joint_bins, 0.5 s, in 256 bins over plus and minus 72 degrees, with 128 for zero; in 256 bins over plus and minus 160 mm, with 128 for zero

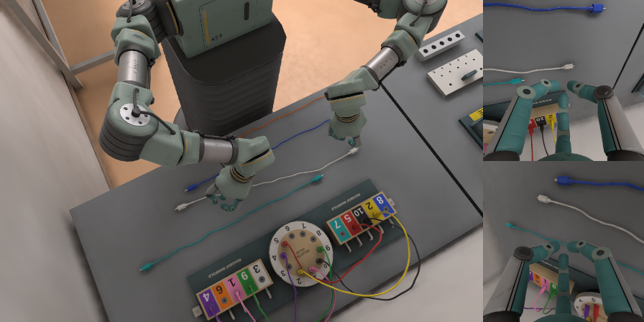R joints 112 25 -129 106 123 -98 37, 485 -234 920, 3 -43 -90, 40 83 -38, 15, tips 0 -16 147, 13 8 147, -13 7 147. L joints 101 30 -103 108 122 -113 52, 498 175 947, 14 26 -96, -48 86 16, 15, tips 0 16 147, 13 -7 146, -13 -8 147. Torso joints 343. Base. Camera 716 -299 1868, -30 17 -94, 48 88 0

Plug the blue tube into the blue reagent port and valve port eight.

121 126 126 144 127 117 134 26 128 128 128 128 128 128 128 128 128 126 125 111 140 135 117 125 26 128 128 128 128 128 128 128 128 128 128 128 128 128
